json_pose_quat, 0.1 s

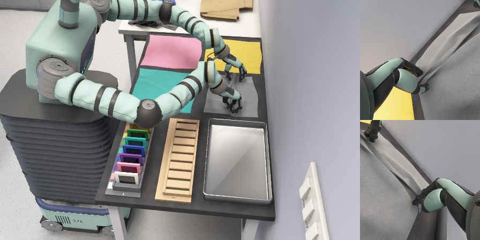R 676 -46 11, 1 0 -100, 100 1 1, 0, tips 10 39 101, 17 32 101, 3 48 104. L 684 141 14, 1 0 -100, -100 0 -1, 32, tips 14 -26 104, 17 -71 108, 4 -70 105. Base. Camera 597 -1111 973, -8 71 -70, 99 10 0
{"right": {"position": [0.676, -0.046, 0.011], "rotation": [0.002, 0.705, 0.709, 0.002], "gripper": 0.000, "thumb": [0.010, 0.039, 0.101], "index": [0.017, 0.032, 0.101], "middle": [0.003, 0.048, 0.104]}, "left": {"position": [0.684, 0.141, 0.014], "rotation": [0.001, -0.709, 0.705, -0.003], "gripper": 0.032, "thumb": [0.014, -0.026, 0.104], "index": [0.017, -0.071, 0.108], "middle": [0.004, -0.070, 0.105]}, "base": [0.000, 0.000, 0.000]}

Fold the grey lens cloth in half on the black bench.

{"right": {"position": [0.676, -0.047, 0.009], "rotation": [0.002, 0.705, 0.709, 0.001], "thumb": [0.016, 0.060, 0.089], "index": [0.014, 0.019, 0.093], "middle": [0.004, 0.038, 0.100]}, "left": {"position": [0.683, 0.141, 0.009], "rotation": [-0.002, -0.709, 0.706, 0.000], "gripper": 0.000, "thumb": [0.016, -0.045, 0.095], "index": [0.017, -0.047, 0.101], "middle": [0.004, -0.054, 0.102]}}
